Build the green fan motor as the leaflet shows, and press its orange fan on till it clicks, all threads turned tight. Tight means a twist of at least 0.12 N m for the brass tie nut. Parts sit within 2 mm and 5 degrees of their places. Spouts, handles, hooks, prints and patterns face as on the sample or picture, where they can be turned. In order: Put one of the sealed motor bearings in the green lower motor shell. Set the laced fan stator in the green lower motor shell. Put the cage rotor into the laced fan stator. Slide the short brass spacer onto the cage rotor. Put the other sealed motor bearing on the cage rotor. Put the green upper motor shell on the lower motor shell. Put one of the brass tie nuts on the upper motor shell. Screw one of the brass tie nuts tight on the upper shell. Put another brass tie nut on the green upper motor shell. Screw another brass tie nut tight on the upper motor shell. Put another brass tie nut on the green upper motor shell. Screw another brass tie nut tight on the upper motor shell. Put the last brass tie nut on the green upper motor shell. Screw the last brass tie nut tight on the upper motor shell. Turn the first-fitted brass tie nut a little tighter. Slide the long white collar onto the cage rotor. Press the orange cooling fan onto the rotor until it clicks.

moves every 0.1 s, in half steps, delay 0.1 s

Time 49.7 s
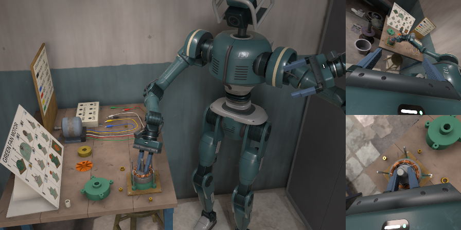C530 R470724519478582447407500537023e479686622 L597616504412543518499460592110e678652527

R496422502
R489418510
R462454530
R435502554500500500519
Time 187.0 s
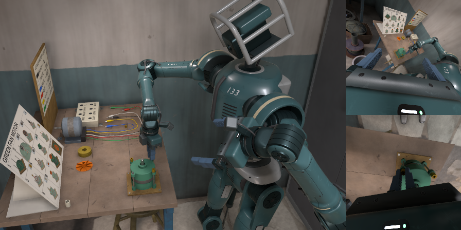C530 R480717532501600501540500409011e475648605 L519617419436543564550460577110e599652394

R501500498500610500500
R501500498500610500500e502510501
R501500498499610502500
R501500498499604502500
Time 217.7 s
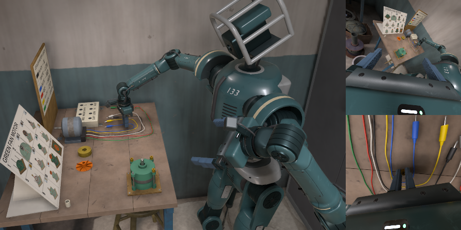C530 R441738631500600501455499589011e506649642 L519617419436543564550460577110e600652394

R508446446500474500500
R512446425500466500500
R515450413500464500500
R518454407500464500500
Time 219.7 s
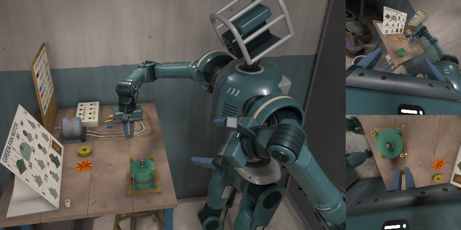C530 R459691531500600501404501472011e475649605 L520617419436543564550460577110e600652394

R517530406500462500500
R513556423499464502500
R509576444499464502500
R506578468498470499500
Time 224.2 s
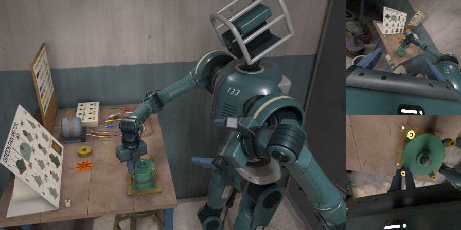C530 R462717509500600500590500544011e480677580 L520617419436543564550460577110e599652394

hold
R501504503500500500500
hold
R500500500
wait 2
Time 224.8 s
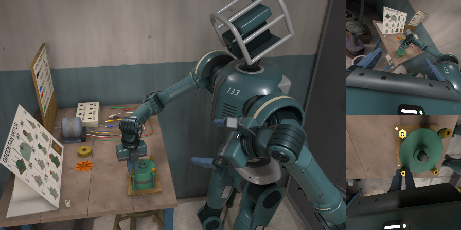C530 R462717509500600500594500535011e481678579 L520617419436543564550460577110e599652394

hold
R500502500500474500510
R501502503500446500507
R501502503500422500500
R500500500500402500500
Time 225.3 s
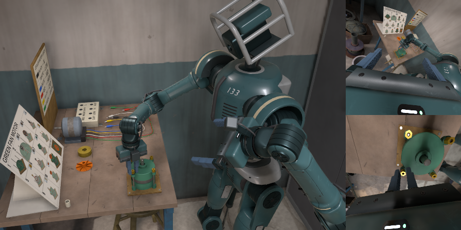C530 R462718509500600500585500553018e480677580 L520617419436543564550460577110e599652394

R498500499502392501500
R499500497500390500500
R501500498500390500500
R500500500500390500500
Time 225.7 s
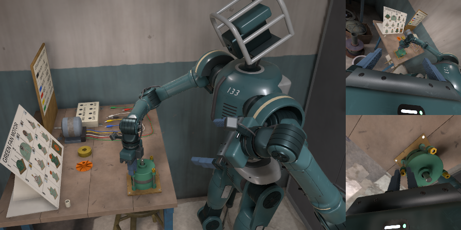C530 R462718509500600500522500598018e477671582 L520617419436543564550460577110e599652394

R500498500500392500500
R500498500500392500500
R500500500500390500500
R500500500502390501500
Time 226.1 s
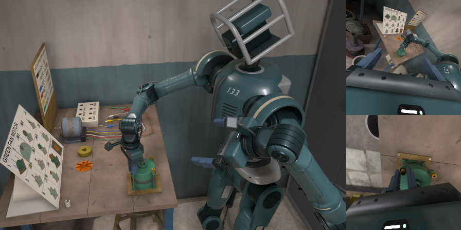C530 R462718509500600500443500582018e475666582 L520617419436543564550460577110e599652394

R500500500500390500500
R500500500500392500500
R500500500500392500500
R500498500500390500500
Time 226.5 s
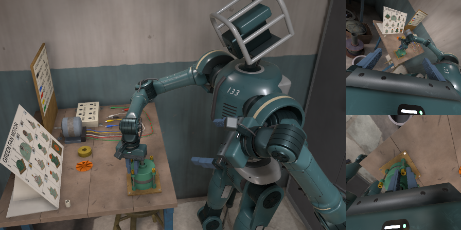C530 R462718509500600500401500512018e473662583 L520617419436543564550460577110e599652394

R500500500500390500500
R500500500500390500500
R500500500500390500500
R498498499502392501500
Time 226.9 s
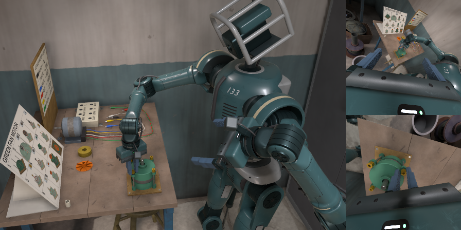C530 R463718509501600500425500434018e472658583 L520617419436543564550460577110e599652394

R500500500502392501500
R500500500500390500500
R500500500500390500500
R500500500500392500500
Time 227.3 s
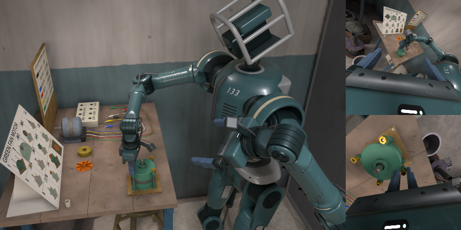C530 R462718509500600500498500400018e471655583 L520617419436543564550460577110e599652394

R500500500500392500500
R500498500502398501500
R500500500502436501500
R501500498500478500500
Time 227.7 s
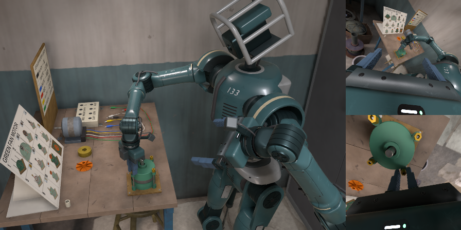C530 R462717509500600500571500430018e470652583 L520617419436543564550460577110e599652394

R500500500
hold
R500500500500504500489
R500500500500524500500
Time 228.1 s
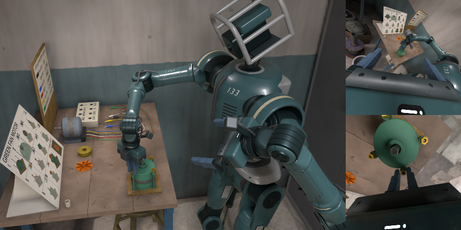C530 R462717509500600500578500437018e470652583 L520617419436543564550460577110e599652394

R500500500500550500500
R500500500500578500500
R500500500500598500500
R500500500498608499500
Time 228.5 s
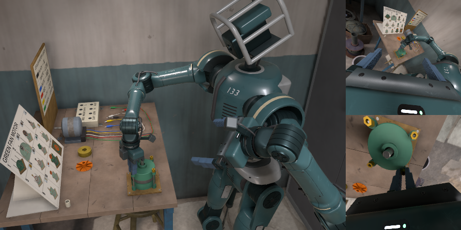C530 R462717509500600500550500414011e470653583 L520617419436543564550460577110e599652394

R500500500498610499504
R500500500498608499500
R500500500498608499500
R500500500500608500500
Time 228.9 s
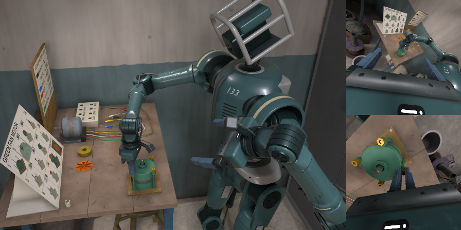C530 R462717509500600500471500404011e471656583 L520617419436543564550460577110e599652394

R500500500500608500500
R500500500497610501500
R500500500499604502500e508522503
R500500500500578500500
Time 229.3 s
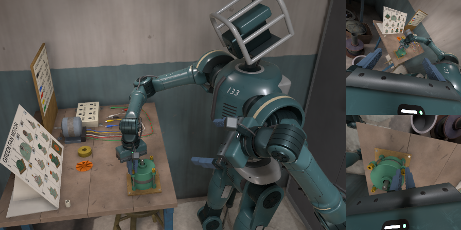C530 R462717509500600500410500457011e472659583 L520617419436543564550460577110e599652394

R500500500500550500500
R500500500500538500500
R500500500500536500500
R500500500500536500500
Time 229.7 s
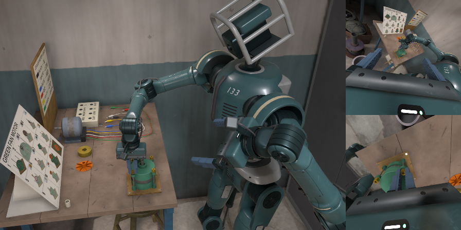C530 R462717509500600501400500502011e473662583 L520617419436543564550460577110e599652394

R500500500500540500500
R500500500500566500500
R500500500497594501500
R500500500497606501500
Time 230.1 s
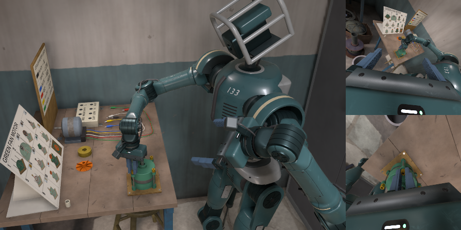C530 R462717509500600501408500539011e474663582 L520617419436543564550460577110e599652394

R502500501500608500500
R502500501500608500500
R502500501500608500500
R501500503498608499500
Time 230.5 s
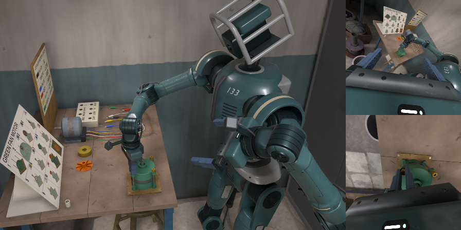C530 R462717509500600500466500594011e475668582 L519617419436543564550460577110e599652394

R501500503498608499500
R501500503501608498500
R501500503501608498500
R501500503498610499500
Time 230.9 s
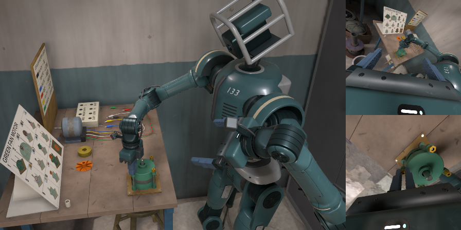C530 R462717509500600500546500589011e478672581 L520617419436543564550460577110e599652394

R501500503498602499500
R501500503500562500500
R501500503501522498500
hold
